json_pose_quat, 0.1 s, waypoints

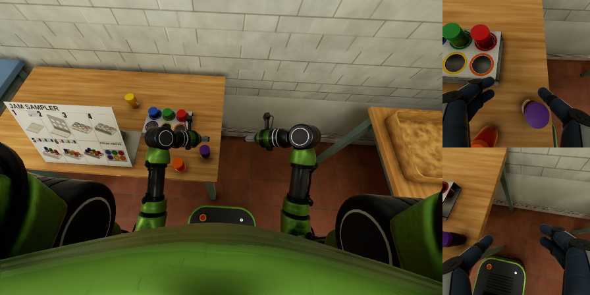R 449 -126 167, 53 15 -84, 26 -97 -1, 76, tips 0 -47 145, 12 46 147, -12 46 147. L 454 139 115, 52 -2 -85, -8 -100 -2, 71, tips 0 45 145, 12 -44 146, -12 -44 146. Base. Camera 91 3 821, 41 2 -91, 6 -100 0
{"right": {"position": [0.449, -0.126, 0.167], "rotation": [0.040, -0.951, -0.123, -0.282], "gripper": 0.076, "thumb": [0.000, -0.047, 0.145], "index": [0.012, 0.046, 0.147], "middle": [-0.012, 0.046, 0.147]}, "left": {"position": [0.454, 0.139, 0.115], "rotation": [0.002, -0.962, 0.040, -0.272], "gripper": 0.071, "thumb": [0.000, 0.045, 0.145], "index": [0.012, -0.044, 0.146], "middle": [-0.012, -0.044, 0.146]}, "base": [0.000, 0.000, 0.000]}

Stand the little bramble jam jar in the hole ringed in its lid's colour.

{"right": {"position": [0.449, -0.125, 0.167], "gripper": 0.077}, "left": {"position": [0.415, 0.112, 0.123], "rotation": [-0.029, -0.955, 0.130, -0.266], "gripper": 0.075, "thumb": [0.000, 0.046, 0.145], "index": [0.012, -0.046, 0.146], "middle": [-0.012, -0.046, 0.146]}, "base": [0.000, 0.000, 0.001]}
